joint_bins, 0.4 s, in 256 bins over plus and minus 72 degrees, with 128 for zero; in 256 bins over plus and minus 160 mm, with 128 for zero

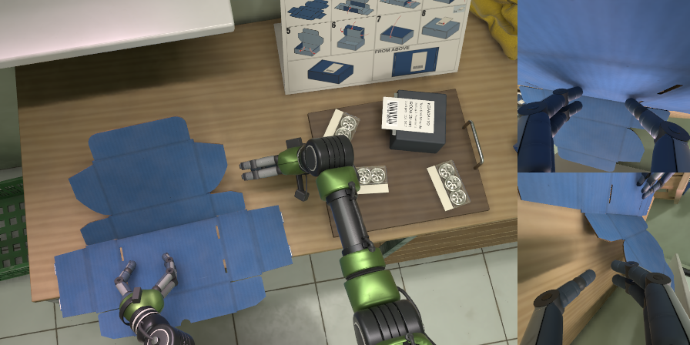R joints -4 22 64 15 -69 -94, 642 -43 80, 14 82 -56, -26 58 77, 22, tips 0 -20 145, 12 19 147, -12 19 147. L joints -13 -20 95 -61 -50 -28, 484 212 21, 79 -13 -60, 8 99 -11, 60, tips 0 39 145, 12 -38 146, -12 -38 147. Torso joints 691. Base. Camera 280 0 1354, 27 -4 -96, -17 -98 0

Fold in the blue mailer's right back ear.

114 140 109 96 107 168 14 128 127 129 128 128 129 128 128 129 128 128 128 128 128 128 126 128 128 128 128 128 129 128 128 128 128 128 128 128
